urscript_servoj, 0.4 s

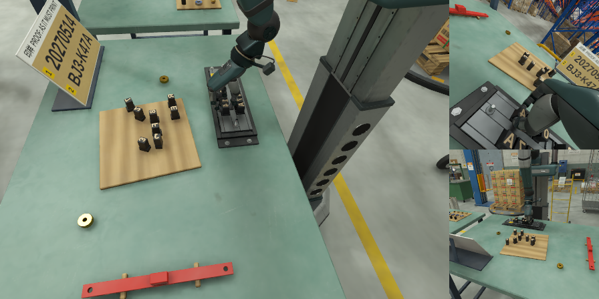R joints -4 76 132 -58 11, 355 42 48, -11 10 -99, 99 -8 -12, 8, tips 16 30 124, 15 62 125, 6 45 63. Torso joints 930. Base. Camera 508 550 555, -18 -57 -80, -97 25 4
servoj([-0.0697, 1.3343, 2.2955, -1.0183, 0.1854])
rq_move(234)
set_thumb([0.016, 0.030, 0.124])
set_index([0.015, 0.062, 0.125])
set_middle([0.006, 0.045, 0.063])
set_torso([0.930])
set_base([0.000, 0.000, 0.0000])

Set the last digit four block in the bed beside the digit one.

servoj([-0.0693, 1.3349, 2.2956, -1.0197, 0.1851])
rq_move(217)
set_thumb([0.016, 0.026, 0.124])
set_index([0.015, 0.065, 0.125])
set_middle([0.006, 0.044, 0.063])
set_base([0.000, 0.000, 0.0002])
